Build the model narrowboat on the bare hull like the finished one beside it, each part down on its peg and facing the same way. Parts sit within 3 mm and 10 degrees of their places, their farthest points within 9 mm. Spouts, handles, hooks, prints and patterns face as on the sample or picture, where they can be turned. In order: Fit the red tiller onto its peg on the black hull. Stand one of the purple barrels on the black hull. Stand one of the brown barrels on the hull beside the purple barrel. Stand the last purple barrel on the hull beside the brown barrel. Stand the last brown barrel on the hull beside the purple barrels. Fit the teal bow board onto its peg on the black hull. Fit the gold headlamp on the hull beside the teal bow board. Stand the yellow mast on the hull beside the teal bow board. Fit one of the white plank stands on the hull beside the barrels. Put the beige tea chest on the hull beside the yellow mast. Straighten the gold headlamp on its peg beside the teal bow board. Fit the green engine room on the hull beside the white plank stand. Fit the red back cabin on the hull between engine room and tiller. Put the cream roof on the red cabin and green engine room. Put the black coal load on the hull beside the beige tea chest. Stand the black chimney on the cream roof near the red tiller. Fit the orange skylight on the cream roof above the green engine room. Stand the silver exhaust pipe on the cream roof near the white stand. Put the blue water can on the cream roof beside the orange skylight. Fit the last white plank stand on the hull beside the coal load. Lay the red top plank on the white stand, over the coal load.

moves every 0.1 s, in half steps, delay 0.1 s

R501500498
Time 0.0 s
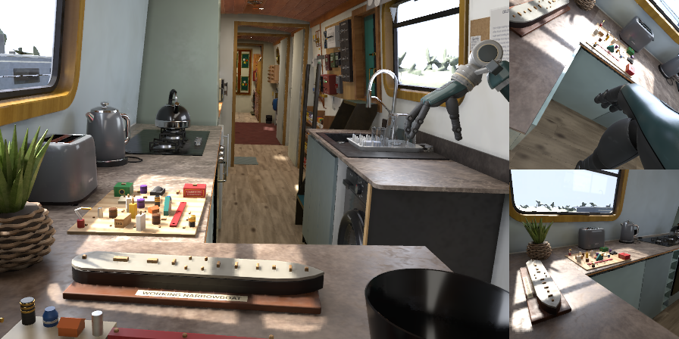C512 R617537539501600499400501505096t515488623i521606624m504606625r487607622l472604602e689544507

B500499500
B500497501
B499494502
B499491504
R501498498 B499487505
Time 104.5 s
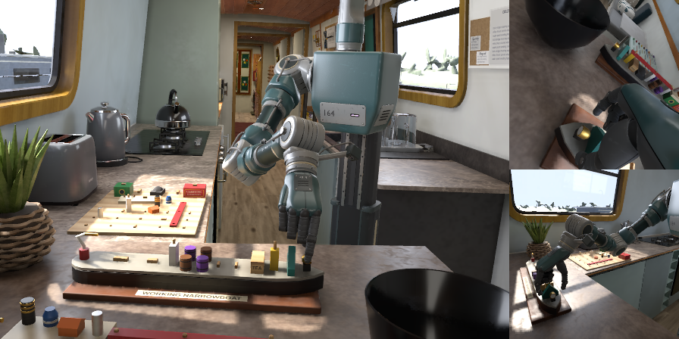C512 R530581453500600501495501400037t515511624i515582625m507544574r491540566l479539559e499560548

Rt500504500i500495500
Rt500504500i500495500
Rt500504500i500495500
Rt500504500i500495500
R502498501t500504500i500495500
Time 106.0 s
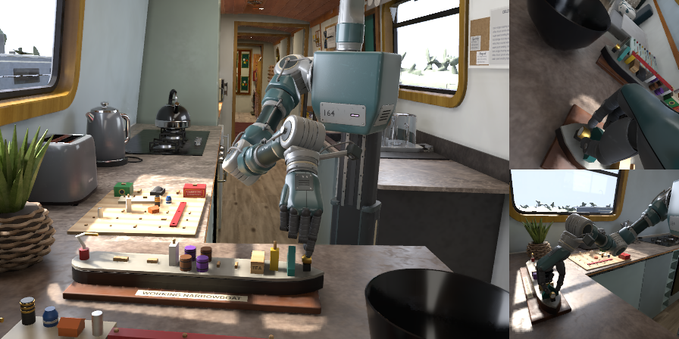C512 R530581453500600501496501400006t515530625i516559626m507544574r491540566l479539559e499560548

Rt499505500i500495500
R502502501t500505500i501494500
R502508501t500505500
R504514502t500505500
R504518502t500505500
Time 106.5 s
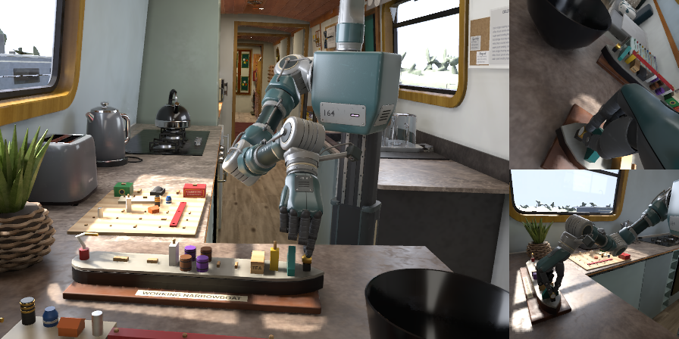C512 R530582453500600501496501400000t515538625i517552626m507544574r491540566l479539559e499560549

R502520501t501507498i501492498
R501524503502500501500t503523490i504477489m500500498r500500498l500500498
R501526503t505536480i507464478m500500497r500500497
Rt505538478i508462475m500500497l501500497
Rt505533483i507467480m500500497r500500497
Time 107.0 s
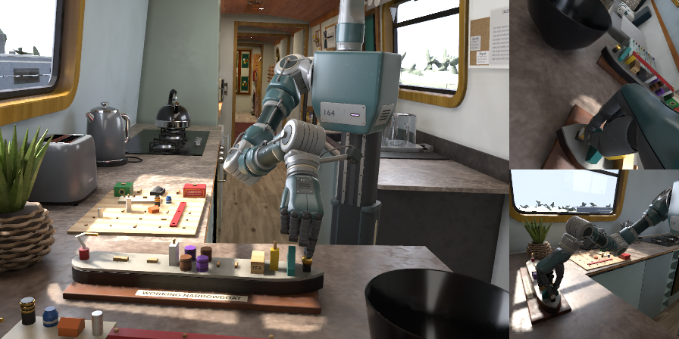C512 R531582452500600499496499400000t514541624i517549625m507544572r491540564l479539557e500561549

Rt505526488i505472485m500500497r500500497l501501498
R501524503t505523490i505475488l500500498
R500514504t504510496i502489495m499500500r499500500l501500500
R500498504t502484502i498519503m500500503r499500502l500500502
R500478504t502467501i498532501m500500505r500500504l500500503
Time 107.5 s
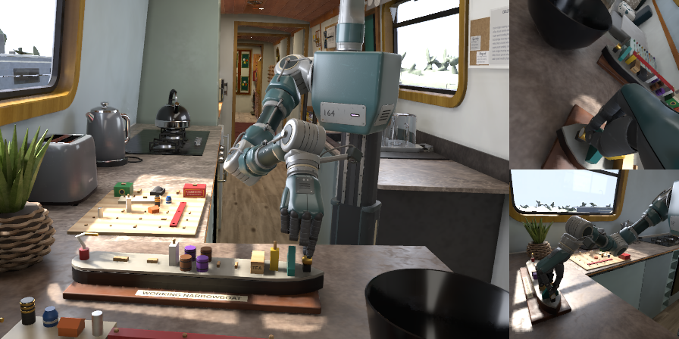C512 R530582452500600500496500400000t513541624i517550625m506544569r490540561l479539555e500561548

R500458509t501466501i498536500m500500505r500501503l500500504
R486442527t500479499i499524498m500500502r500500502l500500502
R466444548t500492499m500500501r500500502l500500502
R443468572500498500500i500503499
R426496590
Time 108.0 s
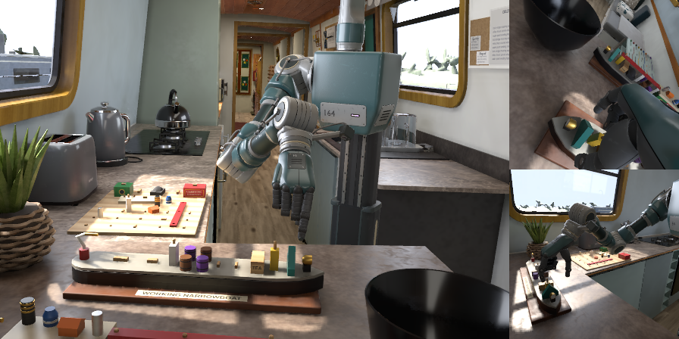C512 R525571459500600500496500400044t515507625i515588625m506544574r490540566l479539559e495559550

R419510600500498500500
R421512601i500500501e435516604
R421512601
R422512599502498501500
R422512599
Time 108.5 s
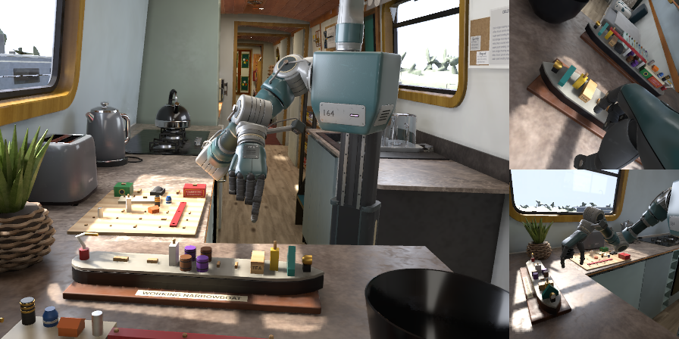C512 R501573488500600500497500400045t515506624i515588626m506544574r490540566l479539560e476564581

R423512597500498500500
R423512597500498500500
R422512599
R422512599502498501500
R423510597
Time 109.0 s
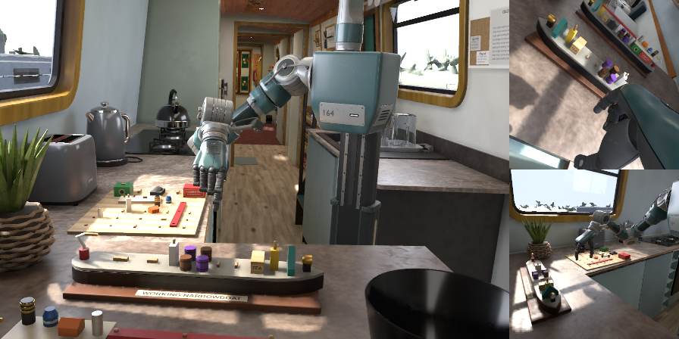C512 R479577515500600499499499400045t515506624i515588626m506544574r490540566l479539560e467557615

R421510596500498500500
R424512596e496422622
R425512594501498498500e502414609
R429510589e508414594
R428508587500498500500e526452576
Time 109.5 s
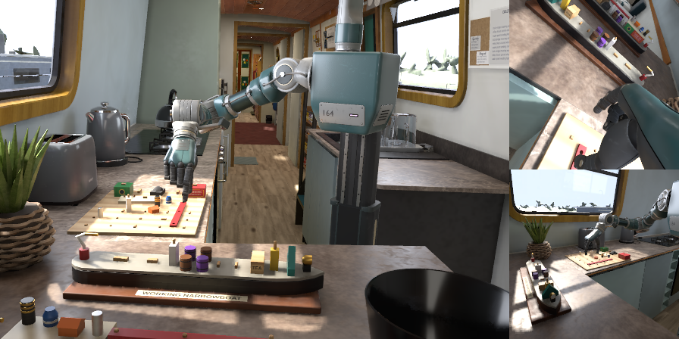C512 R458580540501600499501499400045t515506624i515588626m506544574r490540566l479539560e466536645

R426510590e542494562
R422512595502498501500e549516550
R420512598502498501500e545522539
R420512598e539520529
R421512601502498501500e530516520
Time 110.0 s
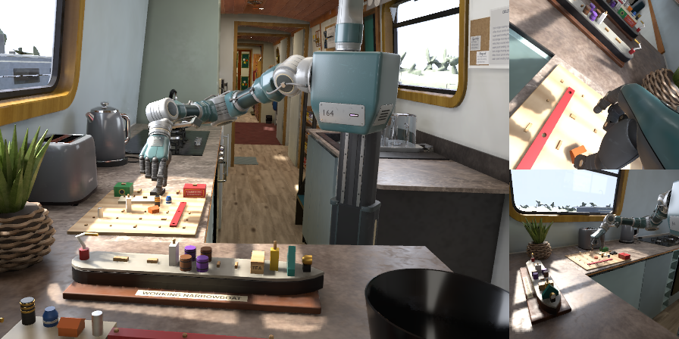C512 R439582562501600498502498400045t515506624i515588626m506544574r490540566l479539560e475537656

R419512600e519510512
R420512598500498500500e509506505
R420512598e498500499
R422512599e488494494
R425510592502498501500e480488487
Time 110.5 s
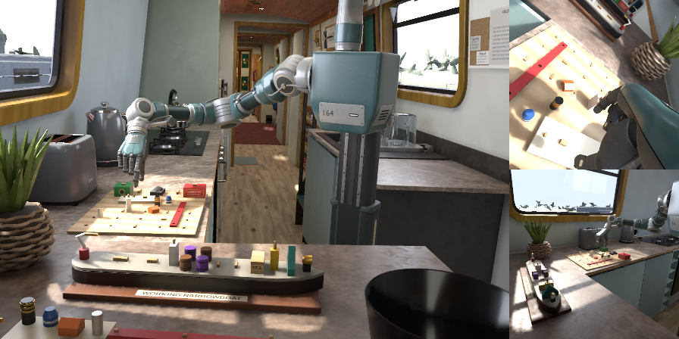C512 R414586592501600497504497400045t515506624i515588626m506544574r490540566l479539560e479539659

R433508582e472482484
R450510562
R469514543
R484510523
R495504509
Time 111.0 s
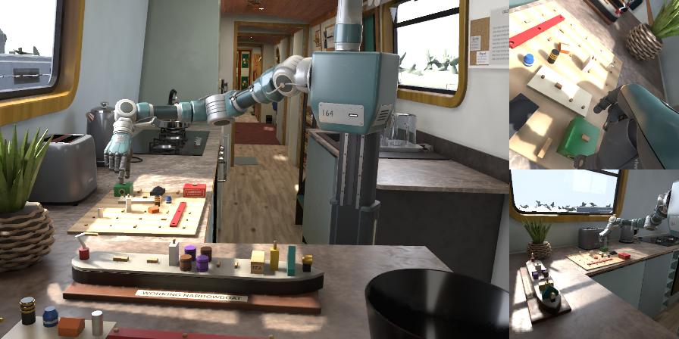C512 R402589607501600498505498400045t515506624i515588626m506544574r490540566l479539560e474536656

hold
hold
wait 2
R505498498
hold
R505498498
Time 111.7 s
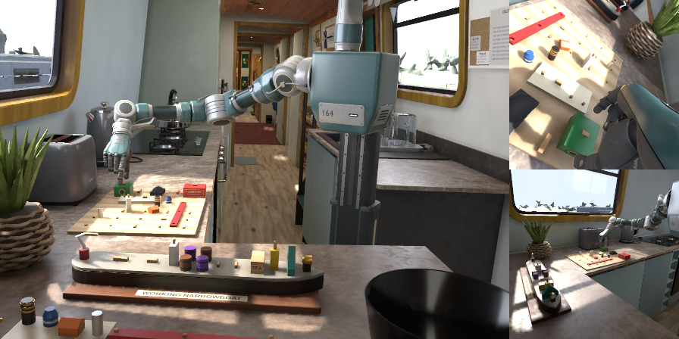C512 R402589607501600498505498400045t515506624i515588626m506544574r490540566l479539560e474536656

hold
hold
R504512502500498500500
R503524504
R501528503
R502524501
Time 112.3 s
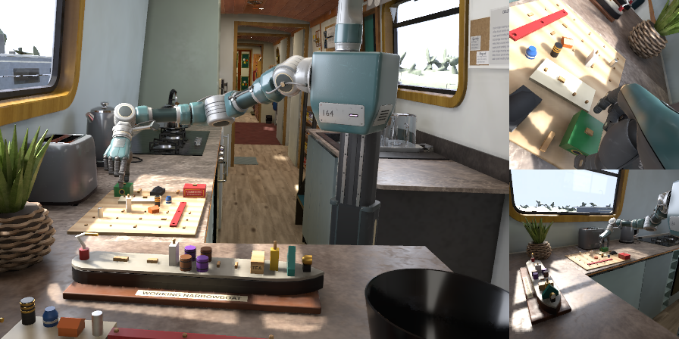C512 R402593607501600498506498400045t515506624i515588626m506544574r490540566l479539560e474537655

R503512499
hold
R504498500
hold
Rt500502500i500499500
R504496500t500507500i500494500
R504494502t500511500i500490500
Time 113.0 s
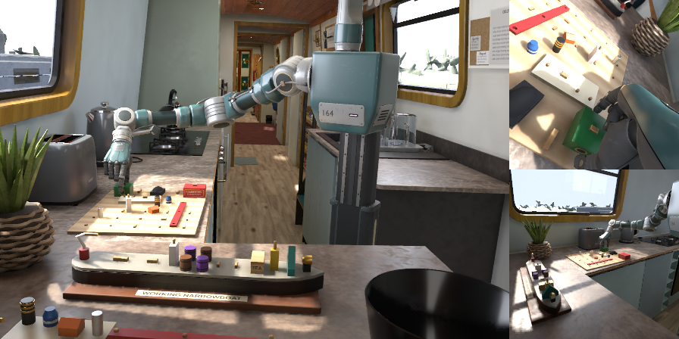C512 R402595607501600498506498400044t515506624i515588626m506544574r490540566l479539560e474538654

Ri500490500
R504494500t500501500i500499500r500500499l500500499
R505476498t501505499i501495499m500500498r500500498l500500498
R506454497t501511499i501490499m500500497r500500497l501500497
R511430483m500500497r500500497
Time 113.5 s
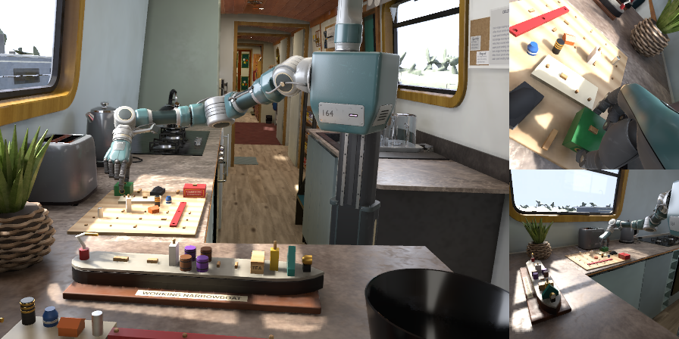C512 R402592607501600498505498400034t515513624i515581626m506544573r490540565l479539558e474537656

R520418461t501514498i501487498m500500497r500500497l501500497e494474508
R532436424500502500500m500500497r500500497e492480503
R543464394t500514498i501486498m500500497r500500497l500500498e488488494
R549486379500502500500m500500497r500500497l500500498e482490486
R548496376498504499500e474484480
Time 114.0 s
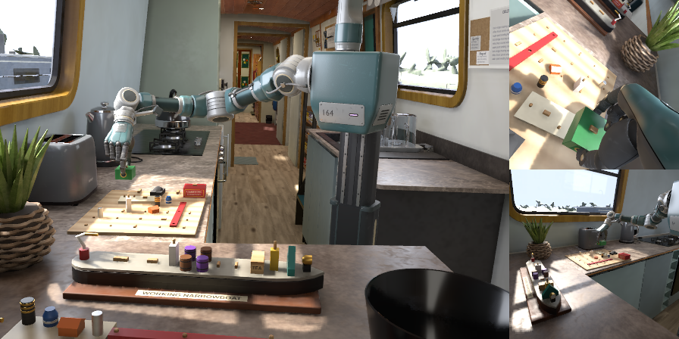C512 R408578592501600498505498400033t515514624i515580625m506544569r490540561l479539555e473533657

R549500375i501487499m500500497r500501497l500501498
R550498377498502499500
R544498388498502499500m500500497l500501498
R539498399497504501500m500501498r499501499e468496457
R538498400497504501500e482550443
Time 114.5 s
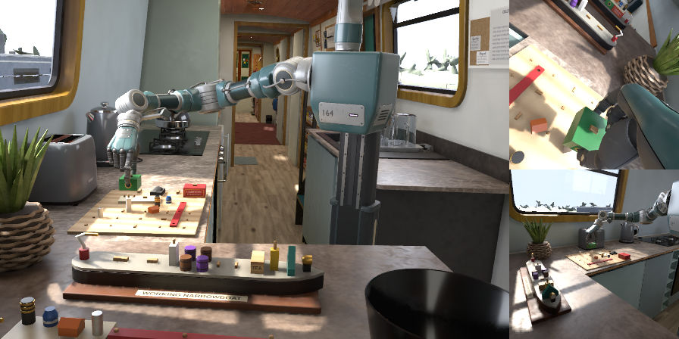C512 R420577560502600499503499400033t515514624i515580625m506544565r491541557l479541552e465525649

R544498390e488580424
R547498378497502501500t501514498m500501499r500502499l500501499
R547498374499504502500
R549498375
R548496376500502500500
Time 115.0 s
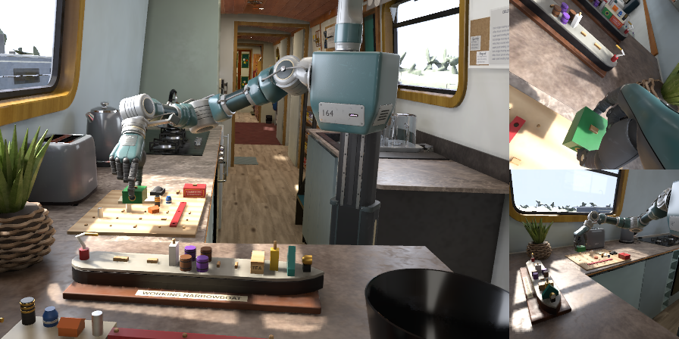C512 R431578530501600498500498400033t515515624i515581625m506545563r490543556l478542551e460541629

R547498378498504499500
R547498378
R548498376497502501500
R548496376499502502500
R550498377499504502500
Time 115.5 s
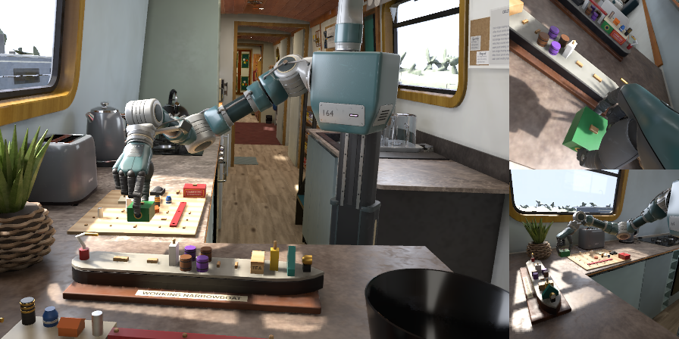C512 R443577496502600498498498400033t515515624i515581625m506546562r490543556l478542550e461550598

R547498378
R545498382497504501500
R543498391
R535508415
R522522448
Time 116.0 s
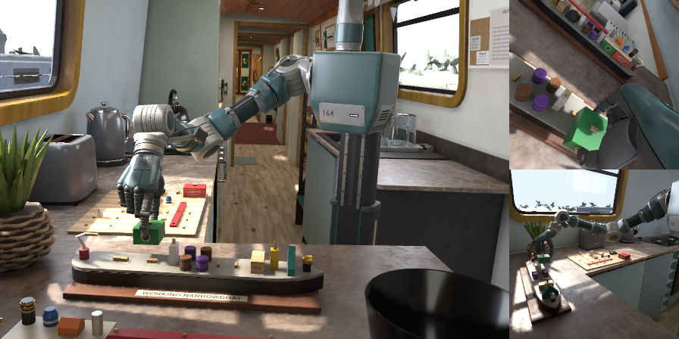C512 R455577464501600498495498400033t515515624i515581625m506546562r490543556l478542550e469548568

R511528479
R503516495
R502504501
hold
hold
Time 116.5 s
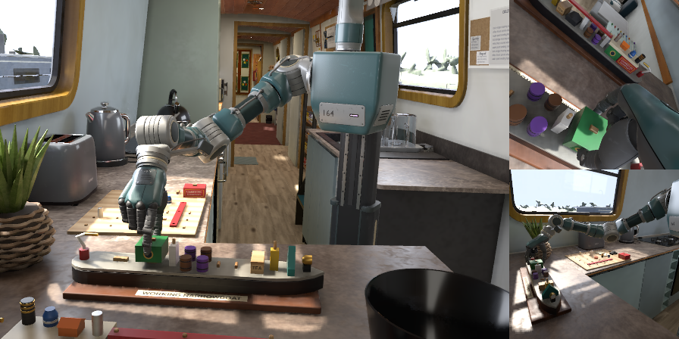C512 R457582456501600497495497400033t515515624i515581625m506546562r490543556l478542550e473548561

hold
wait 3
R503502504502502501500t502518497i501482497m500499501l500500501
R503504504t503531493i503469493m500499502r500499501
R503506504t504542486i505458486
R504506502m500501500
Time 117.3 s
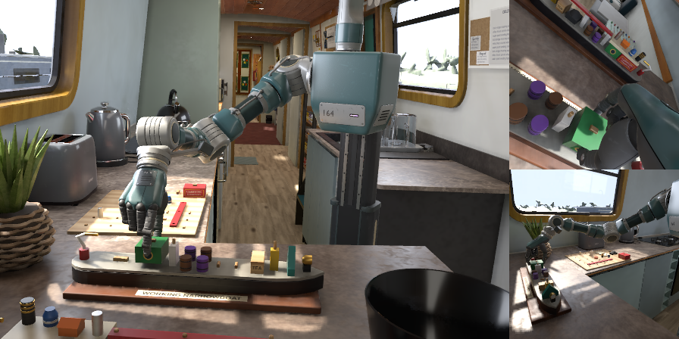C512 R457583457501600498494498400032t515515624i517580626m506545564r490542557l478542551e473548562

R504510502t505543486i503458485m500500499r500501499
R504512502i498457484m500500499
R504520502502500501500t509540487i498459486
R502526501t508535490i501464490
R504528502t506530492i497470492
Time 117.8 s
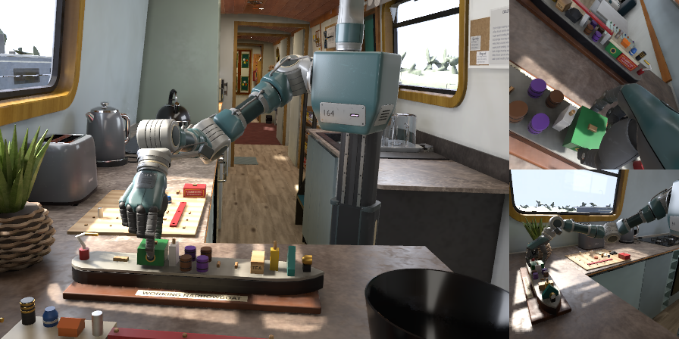C512 R457584457500600497493497400031t514516624i526579626m506545563r490543556l478542551e473549562

Rt507529493
Rt505528494i500473494
Rt504526495i501476496
R501516503t502519497i500483497
R501508503t501507500i501494500
